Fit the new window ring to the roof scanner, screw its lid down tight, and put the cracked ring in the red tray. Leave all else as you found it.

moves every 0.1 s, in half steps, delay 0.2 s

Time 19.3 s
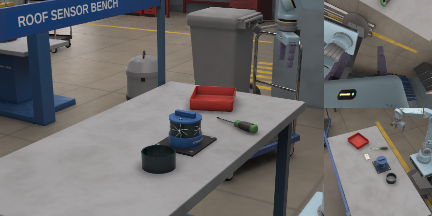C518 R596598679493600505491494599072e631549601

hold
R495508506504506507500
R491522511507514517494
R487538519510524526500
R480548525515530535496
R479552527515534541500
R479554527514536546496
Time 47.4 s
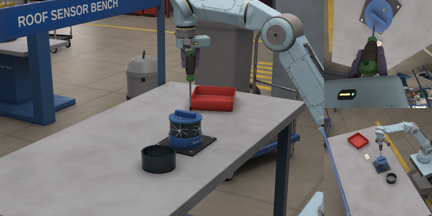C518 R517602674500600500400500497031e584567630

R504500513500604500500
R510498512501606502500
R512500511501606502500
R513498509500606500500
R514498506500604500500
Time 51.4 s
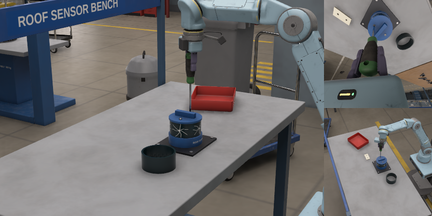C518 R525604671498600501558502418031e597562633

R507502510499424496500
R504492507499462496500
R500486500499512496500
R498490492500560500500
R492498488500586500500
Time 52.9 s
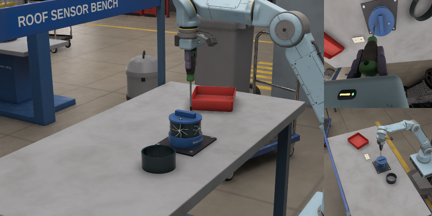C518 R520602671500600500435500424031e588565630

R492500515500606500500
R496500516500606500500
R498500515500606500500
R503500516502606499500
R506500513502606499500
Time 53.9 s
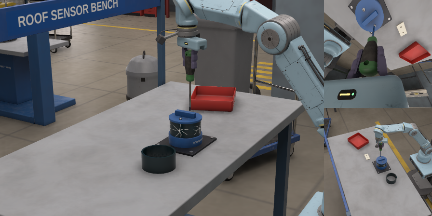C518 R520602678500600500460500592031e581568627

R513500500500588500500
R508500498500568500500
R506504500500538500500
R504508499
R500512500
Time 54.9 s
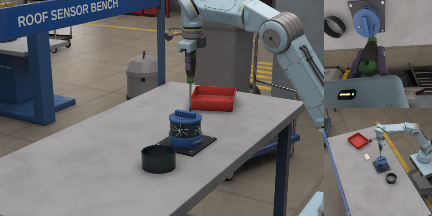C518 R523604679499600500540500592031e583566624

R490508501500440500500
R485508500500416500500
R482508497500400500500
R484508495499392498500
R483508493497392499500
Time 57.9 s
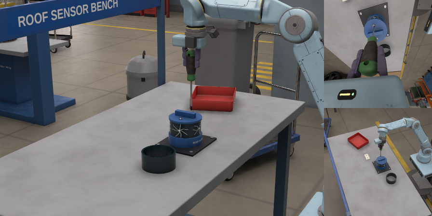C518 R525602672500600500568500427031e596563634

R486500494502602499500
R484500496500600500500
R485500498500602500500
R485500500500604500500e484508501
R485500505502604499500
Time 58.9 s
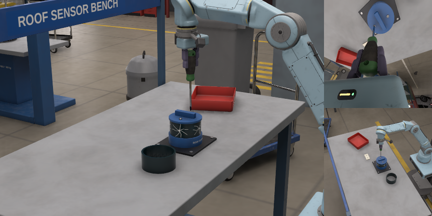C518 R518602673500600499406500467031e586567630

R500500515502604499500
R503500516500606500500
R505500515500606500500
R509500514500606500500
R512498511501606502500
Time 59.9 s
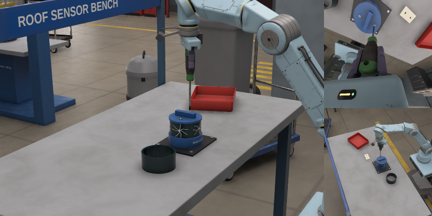C518 R522602679500600500510500599031e582567626

R504502499500534500500
R502508499e507496502
R500514500
R501514502
R500508500
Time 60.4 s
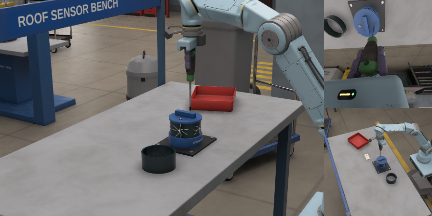C518 R523603678500600500540500592031e582566625

R500508500500500500500
hold
hold
R494508502499472498500
R488508502499440498500
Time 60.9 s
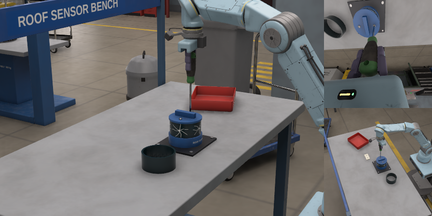C518 R523604678499600500540500592031e583566624

R485508500500416500500
R484508496500400500500
R484508495498392501500
R483508493497392499500
R486508490497392499500
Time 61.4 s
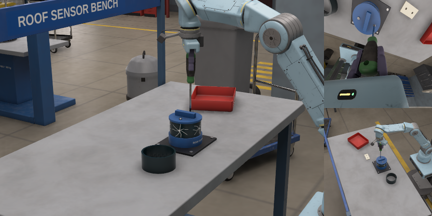C518 R520604678500600501473499596031e583567628

R490508486497394499500
R493508483496392499500
R495508483496392499500
R499508482497392499500
R503508482497392499500
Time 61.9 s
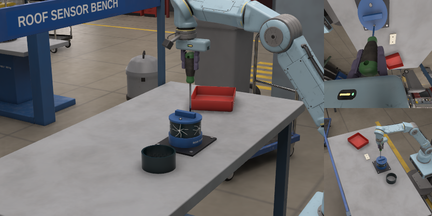C518 R518603675500600501404499527031e584567630

R505508484495394497500
R508508485495392497500
R510508486497392497500
R514508490497394497500
R515508493497396497500
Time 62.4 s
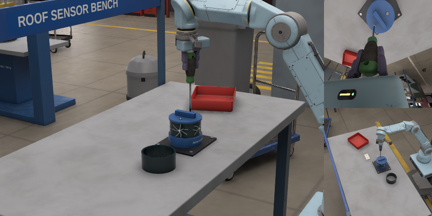C518 R519604671499600501426500433031e589565630

R518508497497398497500
R516508499497398497500
R515498502497410497500e514500517
R509468501497446497500e500506515
R501442497497496497500e485508507
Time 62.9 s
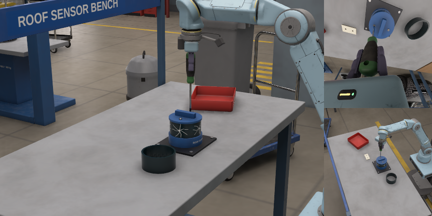C518 R523604670499600501512501401031e595563632

R489448491499550498500e474508498
R479470488502586499500e470510492
R477486488502600499500
R478492490500602500500
R477496493500604500500
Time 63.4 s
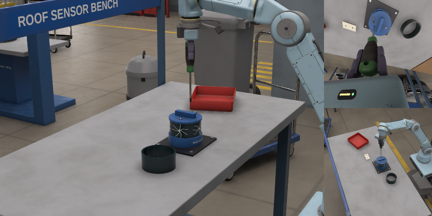C518 R520593668500600500471500404031e589566631

R479498494500606500500
R482498497500606500500
R484500501500606500500
R485500500500608500500
R490500501502608499500
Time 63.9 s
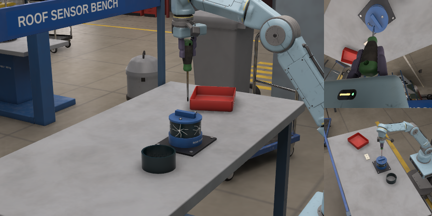C518 R515592667500600500407500464031e581569629

R493502504502604499500
R495502504501600502500
R500504500501598502500
R502506499500596500500
R503510497500592500500
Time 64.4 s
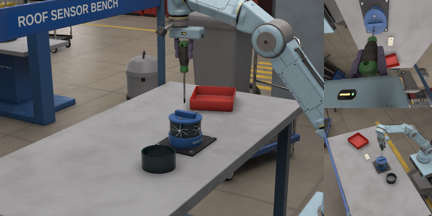C518 R513593668500600500419500559031e578570627

R505516496500590500500
R506516494500588500500
R506518494500588500500
R508518491502588499500e513486481
R505512490503570501500
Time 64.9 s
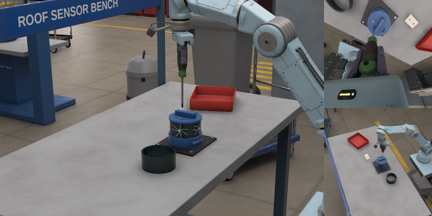C518 R514597666500600499501501600031e578568622

R503508495501548502500
R501504497500526500500
hold
R502500499
hold
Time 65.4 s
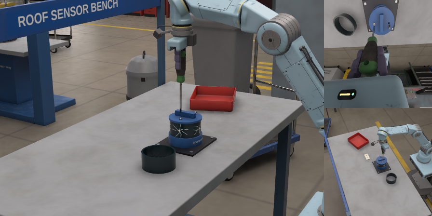C518 R515599665500600500540500592031e580566619

R500500500
R498510501
R498520501498500501500
R498518501
R500512500
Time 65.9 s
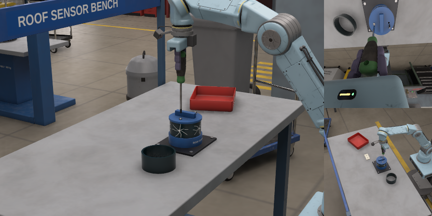C518 R515602665500600500540500592031e580566619

R500512500
R500514500
R500510500
hold
hold
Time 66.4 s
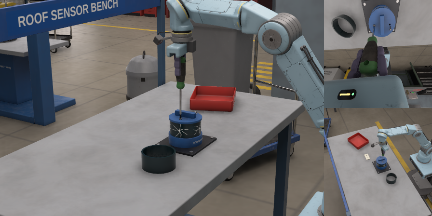C518 R515604665499600500540501592031e581566619

R494506500500472500500
R490508501500440500500
R485508498499416498500
R484508496499400498500
R483508493497394499500
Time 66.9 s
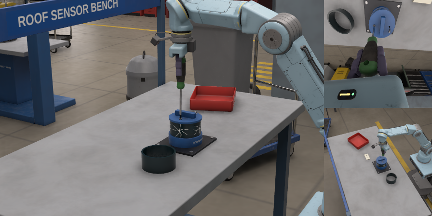C518 R514604665499600500512500599031e580567620

R487506491497394499500
R488506487497394499500
R491506484497392499500
R493506483496392499500
R497506482496392499500
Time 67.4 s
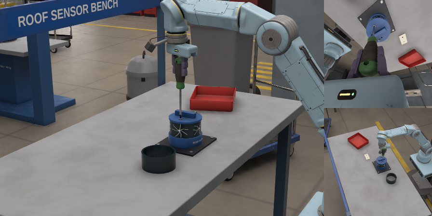C518 R510604663500600501423499563031e580567623

R500506481496392499500
R503506482497394497500
R505506484497394497500
R510506484497394497500
R512506486497394497500
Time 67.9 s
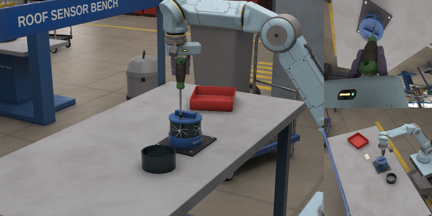C518 R510604659499600502409500459031e584566624

R514506490496394495500
R515506493496394495500
R518506497497394497500
R518506499497396497500e519498519
R516506504498398494500e517500520
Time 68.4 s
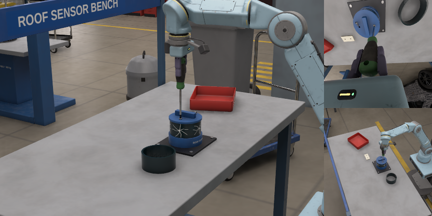C518 R513604657498600501487501401031e589563626

R514506506498398494500
R515506508499398496500
R512506511499400496500
R510506514499402496500
R507500510499428496500
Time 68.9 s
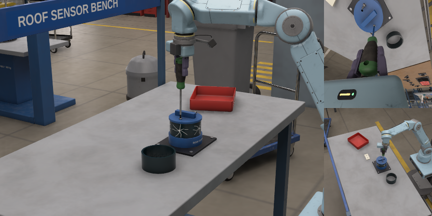C518 R517604658498600501567502426031e594563630

R504488505499468496500
R499484498499518496500
R497490490499564498500
R493498490502590499500
R490500488502598499500
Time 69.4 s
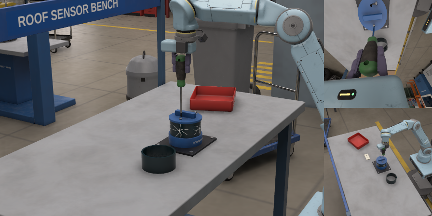C518 R517602659500600500585500447031e593563631

R488500489501600502500
R487500493501600502500
R488500495500600500500
R485500498500602500500
R484500501500606500500
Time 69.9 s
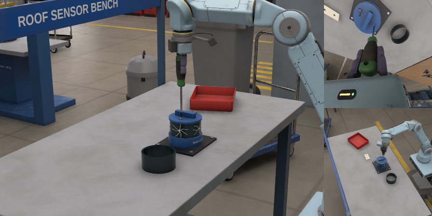C518 R514602657500600500497500400031e589564627

R485500505500604500500
R488500508502604499500e480512502
R490500509500604500500e482512503
R491500513500606500500e481510500
R492500515500606500500
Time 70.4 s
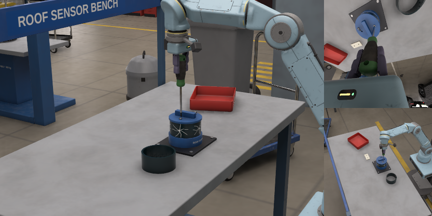C518 R510602658500600500414500449031e584566626

R496500514500608500500
R498500515500606500500
R502500514500604500500
R505500515502606499500
R509498514502606499500
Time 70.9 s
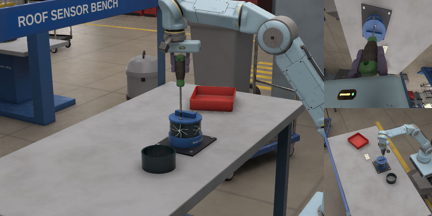C518 R509602662500600499411501546031e580568624

R510498512501606502500
R513500509501604502500
R516500505500602500500
R516500504500600500500
R513498502500586500500
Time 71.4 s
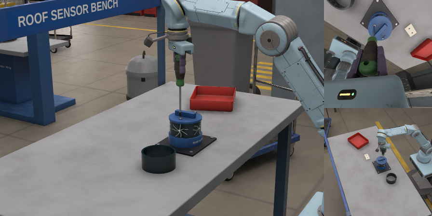C518 R512602665500600500490500600031e579567621

R508500500500566500500
R504504499500538500500
R502506499
R502512499
R500514500
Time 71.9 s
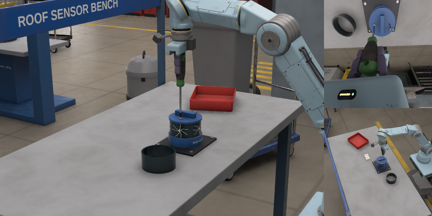C518 R514603665500600499540501592031e580566619

R500508500
R500506500500500500500
hold
hold
R494506500500470500500
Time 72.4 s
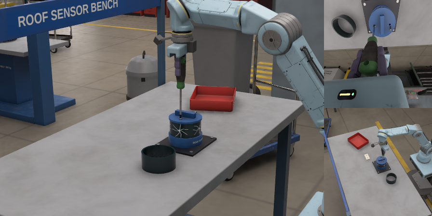C518 R515604665499600500540500592031e580566618

R490508501500438500500
R485508500499416498500
R484508496499400498500
R486508494497394499500
R487508491497394499500
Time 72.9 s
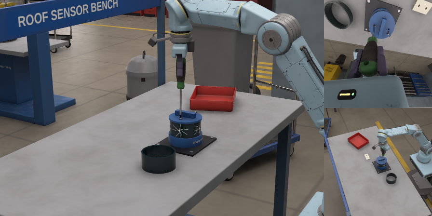C518 R513604665500600500492500600031e580567621

R486508488497394499500
R489508485497392499500e505502517
R493508483496392499500
R497508484496392499500
R499508482495392497500
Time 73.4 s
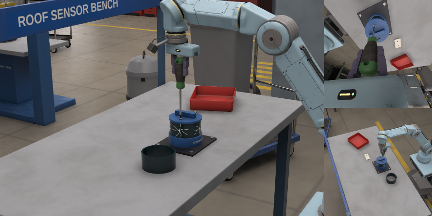C518 R510604662500600501407499538031e581567624

R501508483497392497500
R505508484495392497500
R510508484495394497500
R512508486497394497500
R514508490497392497500
